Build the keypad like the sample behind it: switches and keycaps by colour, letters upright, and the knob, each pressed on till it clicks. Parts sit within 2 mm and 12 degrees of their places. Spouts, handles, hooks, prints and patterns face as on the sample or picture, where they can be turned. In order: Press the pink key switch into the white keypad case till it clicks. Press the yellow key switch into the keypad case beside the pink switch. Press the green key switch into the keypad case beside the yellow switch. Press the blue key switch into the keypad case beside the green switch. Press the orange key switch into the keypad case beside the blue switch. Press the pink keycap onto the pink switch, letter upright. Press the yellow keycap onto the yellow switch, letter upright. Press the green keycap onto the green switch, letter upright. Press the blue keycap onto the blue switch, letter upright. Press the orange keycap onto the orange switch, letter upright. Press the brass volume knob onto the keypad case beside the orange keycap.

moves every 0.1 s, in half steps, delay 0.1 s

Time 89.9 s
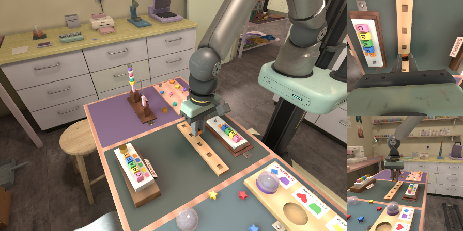C540 R520608358499600500418499443017e569491404

R578500550500506498500
R574502548500506498500
R558504540502506500500e536474510
R538506526502506500500e524484500
R520506512500506498500e510494498
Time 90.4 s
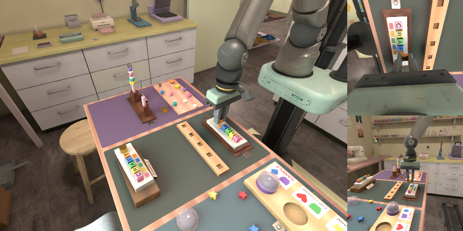C540 R539609371500600500414500448017e581480410

R504504504500506498500e502500498
R500504500500504500500e498502498
hold
hold
hold
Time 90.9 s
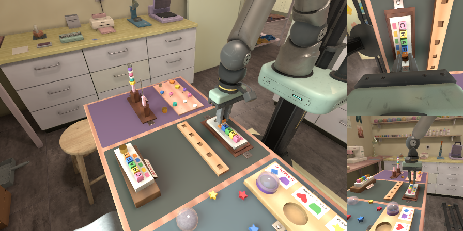C540 R540609372500600500413500451017e581479409

R500510500
R500522500
R498524500
R500520500
R500518500
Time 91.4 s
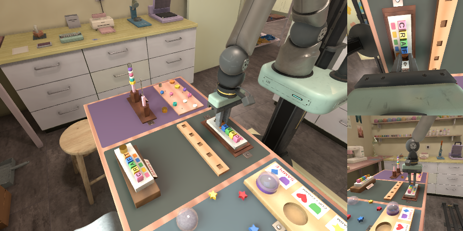C540 R540614372500600500413500451017e579482408

R500520500
R500520500502502500500
hold
R500520500500500500500
hold
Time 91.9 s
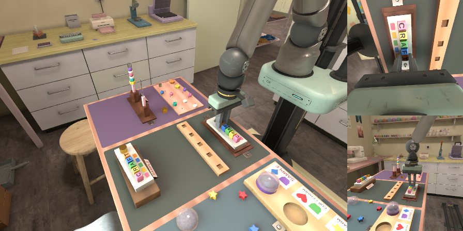C540 R540614372500600500413500451017e578482407

hold
R500510500
R500502500500500500510
R500500500
hold
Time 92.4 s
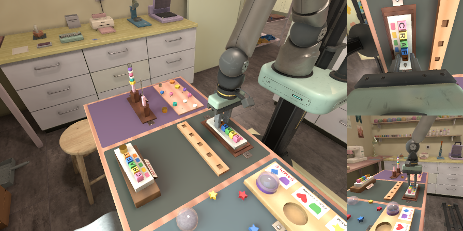C540 R540614372500600500413500451027e579482407

hold
R500496500
R500482500
R496472502500498500507
R476476514500488500500
R452488528500474500500
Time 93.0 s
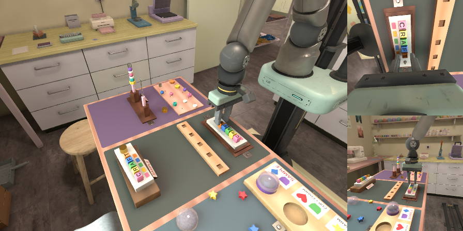C540 R539610372500600500414500449034e580480409

R428496542500468500500
R414498550500466500500
R408502554500466500500
R408504554500466500500
R408506552500466500500
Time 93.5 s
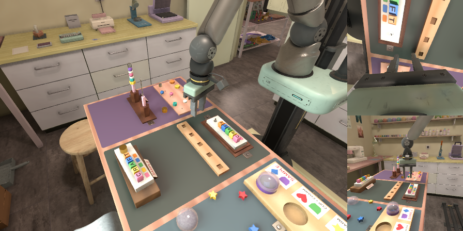C540 R517609385500600500433500425034e570484419

R408510554500466500500
R408514554500466500500
R412518552500466502500
R430522540500468502500
R454524526500472500500
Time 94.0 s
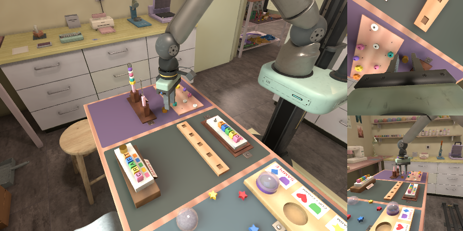C540 R493613399500600500461500408034e556495430

R478518512500482500500
R494508504500490502500
R500502500
hold
hold
hold
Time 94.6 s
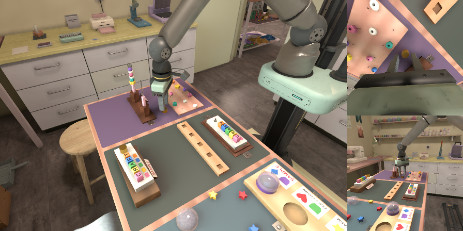C540 R488616402500600500473500404034e551500433

R500514498
R502528498
R502526498
R500518500
hold
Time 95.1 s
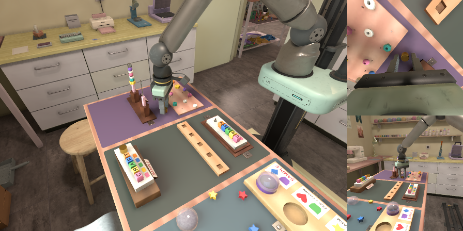C540 R489621401500600500473500404034e550503432

R500502500
R500500500500500500466
R500500500
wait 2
R500498500
R500484500500508500500
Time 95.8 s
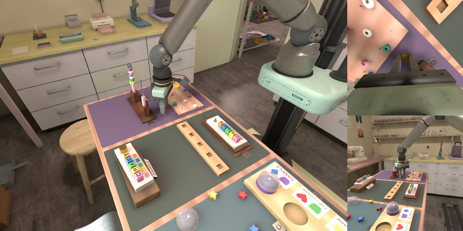C540 R489621401500600500473500404021e549503432

R504470498500516500500
R522462490500522500500
R544462480500526500500
R566466468500528500500e546450472
R580472462500530498500e552450466
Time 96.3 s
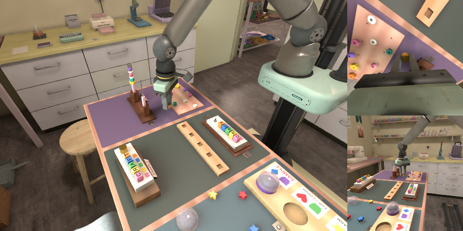C540 R494614399500600500458500409021e555496431

R586478460500532498500
R586484460500532500500
R584490460500530500500
R584494460500530498500
R586498460500530498500
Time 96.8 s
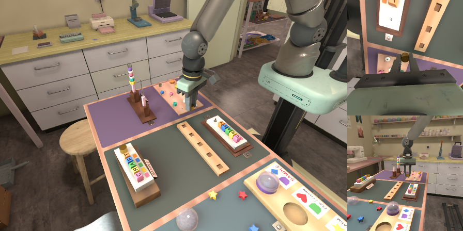C540 R519608387500600500431500428021e572482420

R582500462500530500500
R564502470500528500500
R542504480500526498500
R520506490500518498500
R506506498500510500500
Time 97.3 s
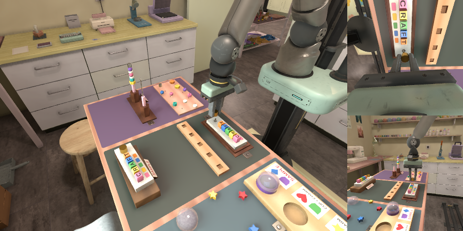C540 R536609379500600500414500449021e579479414

hold
hold
hold
R500510500
R500520502
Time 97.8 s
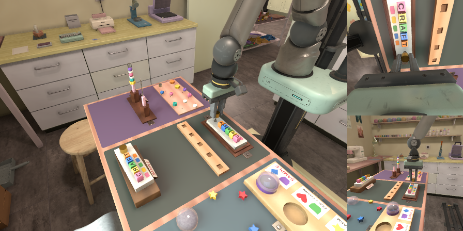C540 R536610379500600500413500451021e579479414

R500522502
R500520500
R500518500
R500516500
R500518500
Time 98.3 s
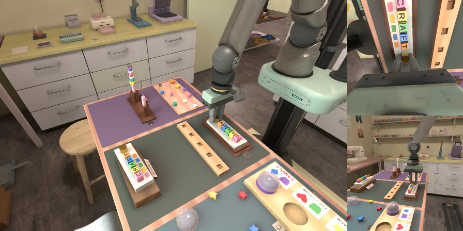C540 R536615379500600500413500451021e576482412

R500526500
R500528500
hold
hold
R500514500
R500502500500500500510
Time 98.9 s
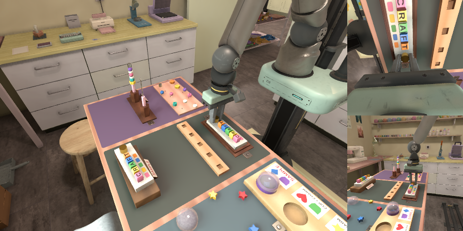C540 R536615379500600500413500451021e576482411

R500500500
hold
hold
R500496500
R500478500
R500456502500500500504
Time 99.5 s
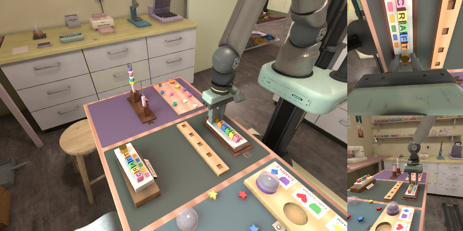C540 R536615379500600500413500451031e576482412

R506428506
R516412510
R524420514
R524442516
R516470510
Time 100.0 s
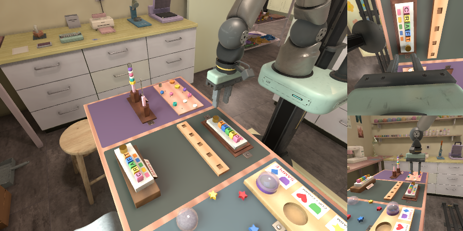C540 R540595382499600500413500451035e591471421

R506490504
hold
hold
hold
hold
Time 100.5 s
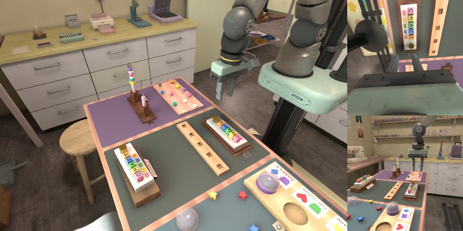C540 R542592383500600500413500451035e593470422

hold
hold
hold
hold
hold
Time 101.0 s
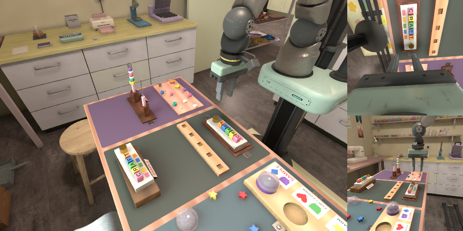C540 R542592383500600500413500451035e592470422

done
